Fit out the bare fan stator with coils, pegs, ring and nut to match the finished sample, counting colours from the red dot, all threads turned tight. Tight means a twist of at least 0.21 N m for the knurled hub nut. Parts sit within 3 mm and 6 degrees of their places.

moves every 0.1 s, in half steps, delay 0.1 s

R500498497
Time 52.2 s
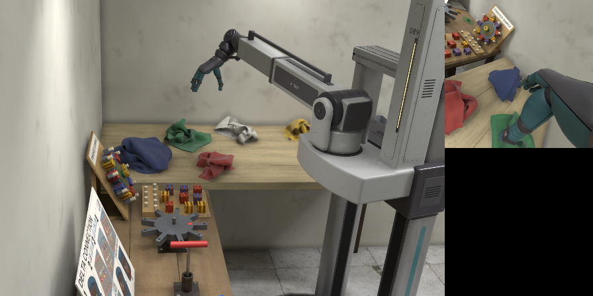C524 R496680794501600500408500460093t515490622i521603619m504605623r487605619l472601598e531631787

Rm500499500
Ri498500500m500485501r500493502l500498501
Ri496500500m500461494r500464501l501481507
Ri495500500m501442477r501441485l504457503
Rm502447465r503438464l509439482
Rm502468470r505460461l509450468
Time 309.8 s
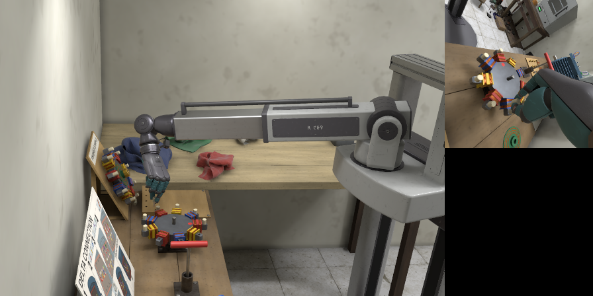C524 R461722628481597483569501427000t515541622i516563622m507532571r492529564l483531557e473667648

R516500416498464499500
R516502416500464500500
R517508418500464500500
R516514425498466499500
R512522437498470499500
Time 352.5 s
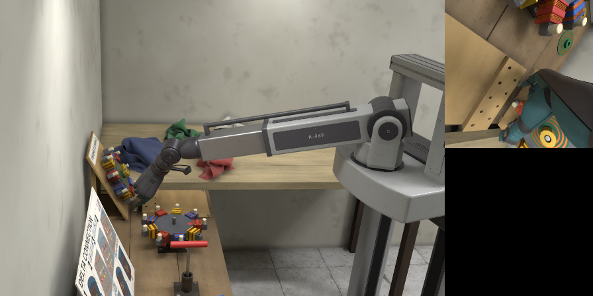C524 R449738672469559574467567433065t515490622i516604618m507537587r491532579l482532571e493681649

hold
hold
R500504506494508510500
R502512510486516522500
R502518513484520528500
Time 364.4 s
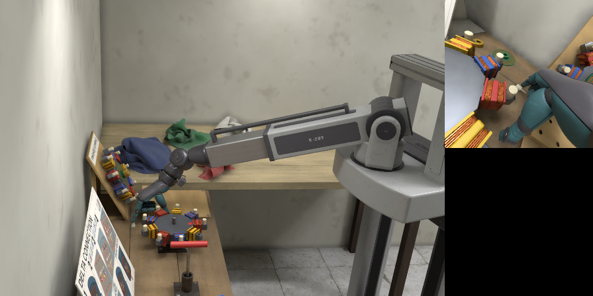C524 R455749644505599487403502477062t515492622i516601619m506537587r491532579l482532571e501690655

R488470490534492497500t500511500i499491503
R489474491531492497500t500511500i499490502
R486480491528492498500t500511500i500489502
R486482491525492498500t500511500i500489502
R488484492524492497500t500509500i500490501
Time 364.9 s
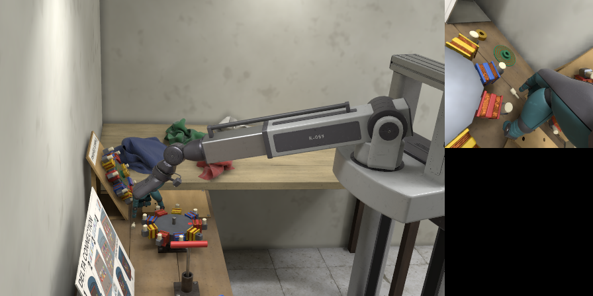C524 R452742643508599514405511472038t515508622i515586623m506537587r491532579l482532571e497682644

R491486492523492498500t500507499i500490500
R491488492518492500500t500505500i500490500
R488490492516494500500t500505500i500490500
R488494492516496500500t500505500i500495500
R490494494513498500500t500507500i500495500
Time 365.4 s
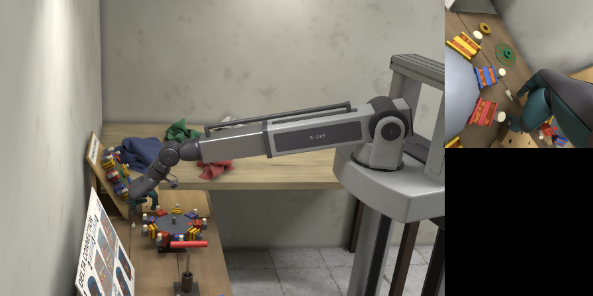C524 R449739642507595531407517468022t515517622i515572623m506537587r491532579l482532571e494679636

R491496495510500503500t500507500i500496500
R490500494507500504500t500508500
R491504495505502504500t500501499i500494499r500499498l500500499
R490504497502504504500t501506498i501491498m501499497r500499496l501500497
R490506497502506504500t500501500i500501500m501500500r500500499l500501500
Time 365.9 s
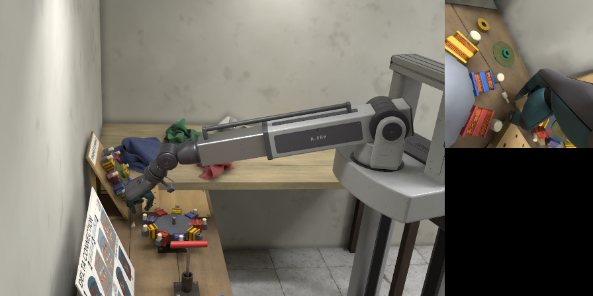C524 R447739641505593537406516471010t515525621i516564622m506536586r492531578l482532570e493680633

R491508495500506506500t500503500i500501500l500500501
R493512496496508507500t500506499i500496500m500499498r500499498l501500499
R493514496495510506500t501512496i502487497m500498496r500499496l501499496
R491516498494512508500t501512496l502499496
R491518498492512506500t499495502i499509501m500501503r500501502l500501502
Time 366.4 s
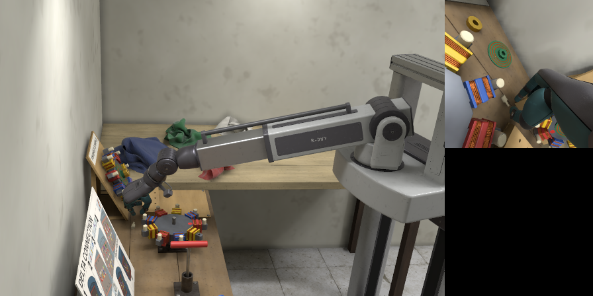C524 R445742640502594534403510478000t516536619i517554620m507535583r492531575l482531566e493684632

R491520498491512508500l500501504
R493522496491514508500l500501502
R493526496488516508500t500496501l500500502
R493528496489514507500
R494520498493508505500
